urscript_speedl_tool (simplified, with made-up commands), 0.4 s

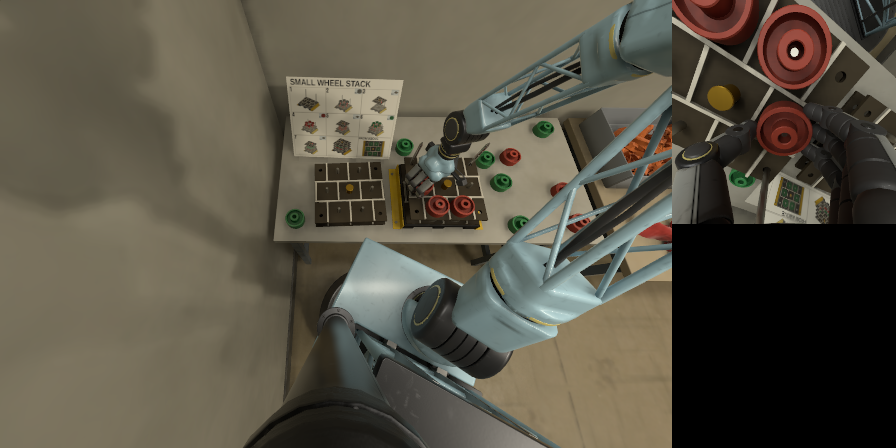R 320 736 413, -2 100 -1, -87 -2 -49, 68, tips 0 -46 176, 30 33 178, 0 45 178, -30 36 178. Base. Camera 868, 0 94 33, 100 0 0

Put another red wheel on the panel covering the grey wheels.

speedl(in_tool([-0.002, -0.001, 0.007, 0.00, 0.00, 0.00]), a=5)
rq_move(140)
set_thumb([0.000, -0.061, 0.012])
set_index([0.000, 0.022, 0.003])
set_middle([0.000, 0.052, 0.008])
set_ring([0.000, 0.028, 0.005])
set_base([0.000, 0.000, 0.000])
